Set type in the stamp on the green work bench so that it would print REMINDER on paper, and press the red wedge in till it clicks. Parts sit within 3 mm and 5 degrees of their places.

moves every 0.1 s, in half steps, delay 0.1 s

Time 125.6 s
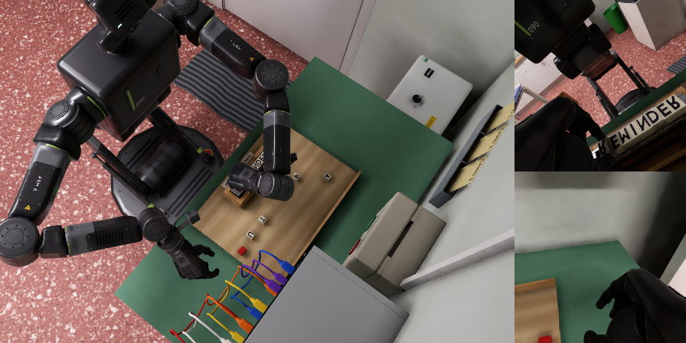C568 R478823310550585516530500404019t515523624i515571626m506543574r490540566l478539560e372763311 L498832373494600503580507440008t515470624i515438625m507455563r490457556l478458551e517780429

L499506506e503494505
L500504504
L502502503
hold
hold
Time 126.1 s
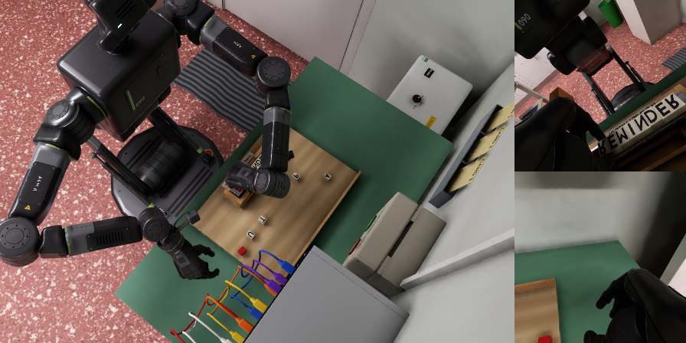C568 R478824310550585516530500404019t515523624i515571626m506543574r490540566l478539560e372763311 L498834373498600501580502440008t515470624i515438625m507455563r490457556l478458551e518779430

L500498504
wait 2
Lt501495499i501506498
L499498503502500499500t501500500i500501500
R503500505499506498500 Lt500501500i500499500
R508504509499512498500 Lt500501500i500498500
R513510516500520500500 Lt500502500i500498500
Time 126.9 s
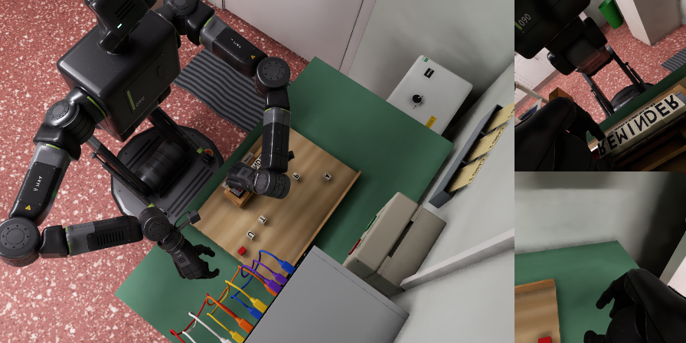C568 R479824310551585514527500404019t515523624i515571626m506543574r490540566l478539560e372763310 L498834373498600502580503440011t515471624i515436626m507455563r490457556l478458551e518779430

R519516521500528500500 L499494503t500503500i500498500
R523520525500536500500 L499484503498500501500t500505500i500494500m500501504r500501504l500501503
R526520526500540500500 L502472506498498501500
R526520526500542500500 L519470521499488498500m500502507r500502507l501502506
R526520526498542501500e604502509 L536474541502478496500m500500506l500500503
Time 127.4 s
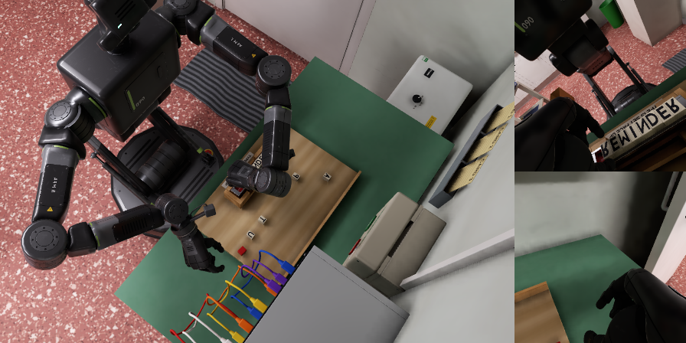C568 R484828314553585501502500400019t515523624i515571626m506543574r490540566l478539560e387764309 L499831374498600501580502440018t514476624i515430626m507456567r490458559l478459553e518778430

R526522529498540501500 L554482558507468496500m500500506r500500503l500500503
R527522528498540501500 L561488565508464495500m500499503r500500502e541490571
R526522526500540500500 L565492568509460496500m500500502r500500502l501500502e539490575
R528522525500542500500 L565492568509460496500
R526522526500542500500 L565492568509460496500r500500502
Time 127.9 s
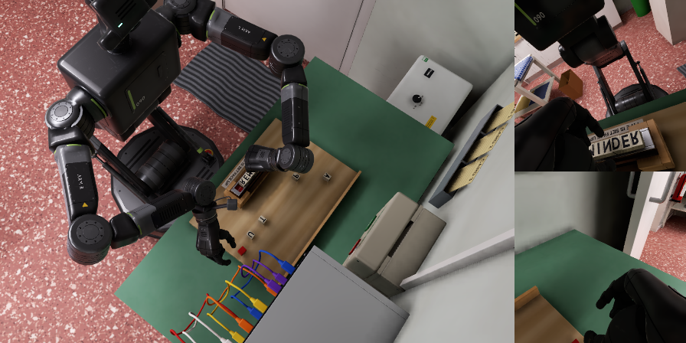C568 R490834319550585483469500405019t515523624i515571626m506543574r490540566l478539560e410766313 L512828387501600507594502465019t514477624i515429626m507457573r490460565l478460558e527775445

R527522528500540500500 L563492569509460496500r500500501l500501501
R526520526500538500500 L565492568509460496500e521494570
R527520523500538500500 L565492568509460499500e517492567
R523518521500534500500e564514540 L565492568509460499500e513492565
R518516517500528500500e554500536 L565492568510460501500e510496563
